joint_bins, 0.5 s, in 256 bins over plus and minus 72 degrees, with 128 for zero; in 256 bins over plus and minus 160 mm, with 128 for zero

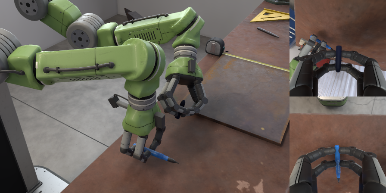R joints -28 36 31 32 139 120 74, 597 74 22, 2 1 -100, -4 100 1, 5, tips 18 -12 129, 18 10 129, -18 11 129, -18 -11 129. L joints 18 14 33 61 88 -115 -99, 641 179 81, 36 -68 -64, 71 64 -30, 7, tips 18 12 130, 18 -10 130, -18 -6 130, -18 6 129. Torso joints 748. Camera 881 -346 555, -45 67 -59, 83 56 0

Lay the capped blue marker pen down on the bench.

129 58 172 190 122 149 62 0 128 128 128 128 128 128 128 128 128 128 128 128 124 131 139 106 166 103 210 0 128 128 128 128 128 128 128 128 128 128 128 128 128
